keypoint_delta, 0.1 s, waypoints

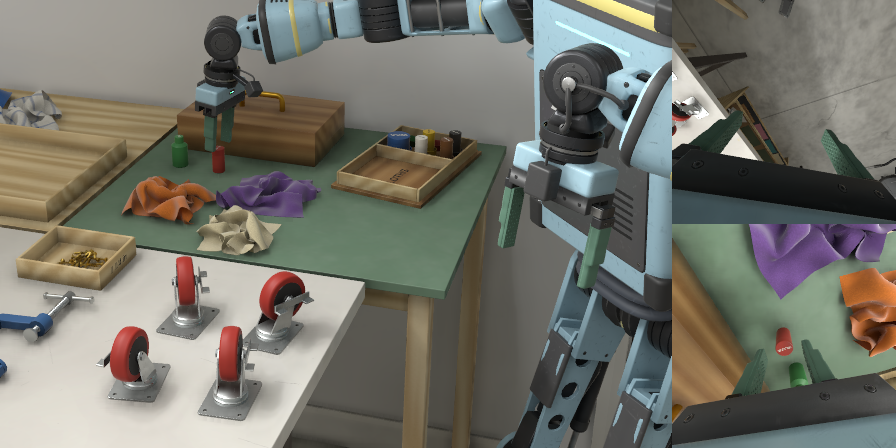R -224 821 2037, -9 100 2, -43 -2 -90, 48. L 244 593 1127, -12 99 -8, 62 1 -78, 110. Base. Camera 1748, 0 44 90, 100 -1 0

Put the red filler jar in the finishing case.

R500524500498500496502500504 L500501501
